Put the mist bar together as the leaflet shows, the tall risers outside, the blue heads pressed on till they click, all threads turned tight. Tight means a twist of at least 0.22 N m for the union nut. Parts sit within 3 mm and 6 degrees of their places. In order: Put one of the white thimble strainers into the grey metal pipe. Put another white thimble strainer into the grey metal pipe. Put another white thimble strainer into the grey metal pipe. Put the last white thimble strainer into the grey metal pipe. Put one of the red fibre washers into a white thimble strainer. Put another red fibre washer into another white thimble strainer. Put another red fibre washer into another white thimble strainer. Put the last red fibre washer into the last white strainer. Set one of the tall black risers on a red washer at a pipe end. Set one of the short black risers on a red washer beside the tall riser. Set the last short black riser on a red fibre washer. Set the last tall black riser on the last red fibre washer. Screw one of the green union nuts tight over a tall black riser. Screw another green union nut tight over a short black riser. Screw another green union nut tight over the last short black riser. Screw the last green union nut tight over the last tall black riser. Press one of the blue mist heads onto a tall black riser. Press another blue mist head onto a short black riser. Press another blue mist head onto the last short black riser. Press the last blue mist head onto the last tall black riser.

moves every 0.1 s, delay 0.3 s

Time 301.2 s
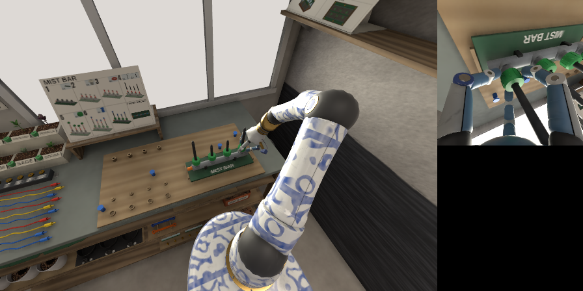C548 R532663398456590500410456501045t500473645i527516646m471514646e561560333

R494500505500446500500
R493500504500446500500
R492500503500445499500
R492500502500448499500t500504500i497498500m503499500
R493500501500459499500t500509500i492495500m508496500
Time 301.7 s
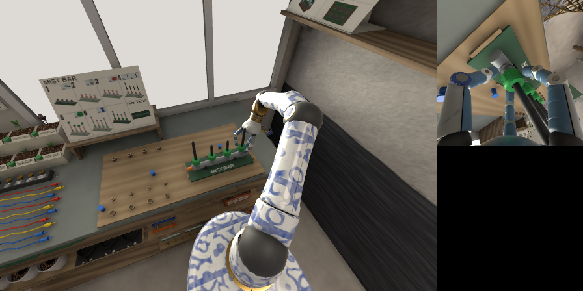C548 R532663400475589463450455426049t500467646i528517646m471516646e554577349

R495499499500473499500t500511500i490494500m510495500
R497500499500486499500t500510500i490494500m510495500
R499500500t500500499i497498498m503499499
Rt500502498i491495495m508497496
Rt500507495i484491491m515493492
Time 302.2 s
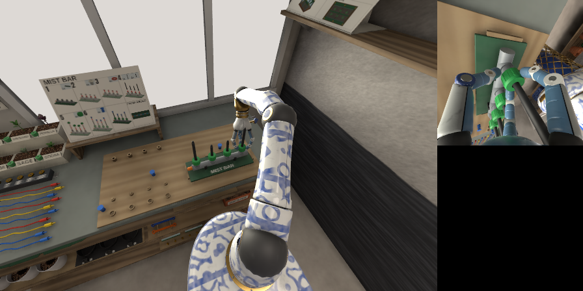C548 R530663400506590456511456411036t500477646i524514648m476513647e544579353

R500500500500504500500t500508496i483490492
R502500501500515500500
R503500501500528501500
R505500500500542501500i483492493
R506500499501551500500
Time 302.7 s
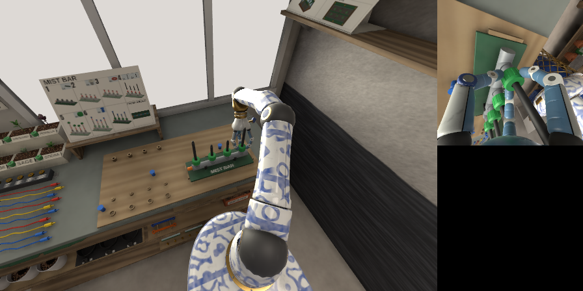C548 R530663400505589456509455411033t500479644i524513646m477512646e545579353

R506500497500556500500
R506500496500557500500i483493493
R505500495500557501500
R504500494500556501500
R503500493500557500500t500506498
